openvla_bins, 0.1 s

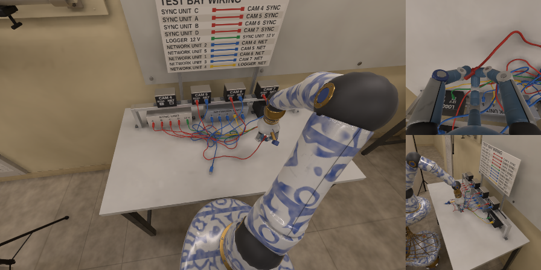R 287 15 787, 11 52 85, -90 -32 31, 6, tips 0 -14 146, 8 8 144, -4 7 143. Base. Head -8 50. Camera 1524, 0 -64 -77

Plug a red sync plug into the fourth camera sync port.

114 130 120 129 119 117 11 128 128 128 128 128 128 128 128 128 128 128 128 128 128
